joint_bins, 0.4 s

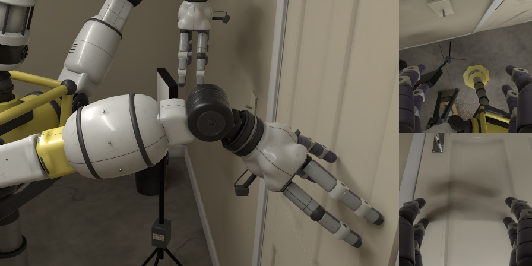R joints 118 14 -101 43 -64 51 85, 1109 -103 1324, 70 46 -56, -55 84 0, 202, tips 29 -117 235, 29 117 235, -29 119 233, -29 -117 234. L joints -5 137 35 97 -38 103 -36, 483 468 1318, 0 0 -100, 38 -92 0, 202, tips 29 117 235, 29 -117 234, -29 -117 234, -29 117 234. Torso joints 519. Camera 1244 -1072 1892, -39 82 -43, 90 44 3

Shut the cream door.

125 119 132 110 132 134 118 255 128 128 128 128 128 128 128 128 128 128 128 128 128 128 128 128 128 128 129 255 128 128 128 128 128 128 128 128 128 128 128 128 128
